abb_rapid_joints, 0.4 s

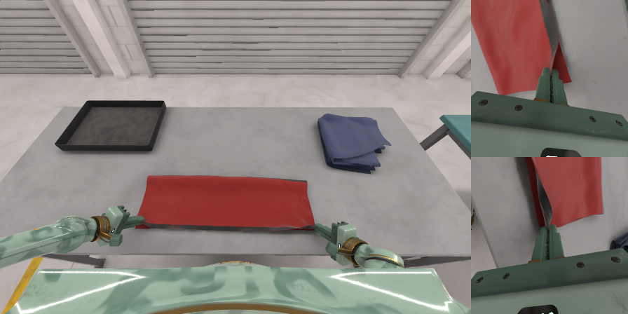R joints -30 48 -20 107 19 -16 -51, 275 -293 825, 63 31 -71, 75 0 66, 3. L joints 11 70 -66 98 79 -10 -111, 302 344 825, 40 -41 -82, -67 48 -57, 2. Torso joints 466. Base. Head 0 54. Camera 102 0 1493, 58 0 -81, 0 -100 0
T_ROB_R: MoveAbsJ [-30.3,47.7,-20.5,106.6,18.9,-16.1,-50.8], vmax, fine, tool0;
T_ROB_R: g_MoveTo 2.6;
T_ROB_L: MoveAbsJ [10.7,70.5,-65.6,97.7,78.8,-9.6,-110.8], vmax, fine, tool0;
T_ROB_L: g_MoveTo 2.0;
Set_torso [465.6];
Set_base [0.0,0.0,0.0];
Set_head [-0.1,54.3];

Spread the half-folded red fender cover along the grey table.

T_ROB_R: MoveAbsJ [-30.8,47.0,-20.0,106.4,18.1,-15.4,-51.1], vmax, fine, tool0;
T_ROB_R: g_MoveTo 0.0;
T_ROB_L: MoveAbsJ [11.1,70.5,-66.0,97.7,79.5,-9.7,-111.6], vmax, fine, tool0;
T_ROB_L: g_MoveTo 0.3;
Set_base [-0.1,0.0,0.0];
Set_head [0.1,54.3];
